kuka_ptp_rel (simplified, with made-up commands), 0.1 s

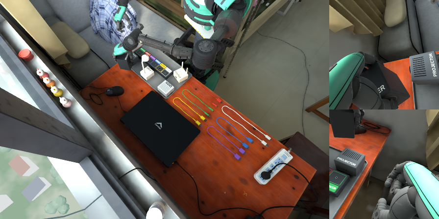R joints 27 80 -25 123 82 -47 27, 464 -225 107, -9 36 -93, 97 25 0, 15, tips 17 26 106, 17 68 108, 6 44 74, -10 40 66, -21 39 60. L joints 99 33 -92 92 82 -50 10, 574 5 130, 2 0 -100, -64 77 -1, 59, tips 16 -9 125, 21 -84 125, 4 -82 125, -12 -81 122, -27 -84 110. Torso joints 210. Base. Camera 695 702 878, -18 -37 -91, -86 51 -3

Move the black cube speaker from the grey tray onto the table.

R: PTP_REL {A1 0.05, A2 -0.10, A3 -0.02, A4 -0.08, A5 -0.02, A6 -0.08, A7 -0.04}
R: GRIP(14.4)
L: PTP_REL {A1 -1.33, A2 -0.94, A3 1.33, A4 -3.10, A5 3.92, A6 -0.64, A7 -7.95}
L: GRIP(44.4)
L: SET_thumb({thumb_x -1.7, thumb_y 0.1, thumb_z 0.0})
L: SET_little({little_x 0.1, little_y 1.0, little_z 0.0})
